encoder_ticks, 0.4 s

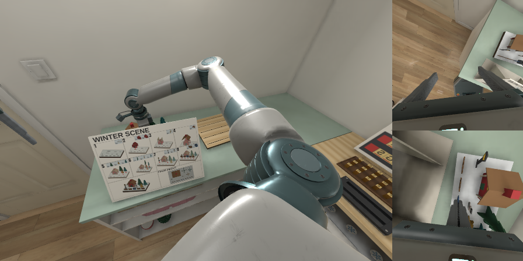R joints 94 39 -109 94 92 -73 -16, 644 -248 69, 0 0 -100, 94 -35 0, 2. L joints 105 27 -91 79 102 -98 58, 684 160 308, 0 0 -100, 9 -100 -1, 128. Torso joints 700. Base. Head -47 44. Camera 113 -61 628, 49 -53 -70, -73 -68 0
3118,2497,803,3115,3093,1221,1866,2,3240,2357,1015,2951,3206,928,2708,128,700,0,0,2048,1512,2550

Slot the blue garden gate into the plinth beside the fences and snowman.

3108,2495,801,3112,3086,1229,1867,0,3240,2357,1015,2951,3206,928,2708,128,700,0,0,2048,1514,2549
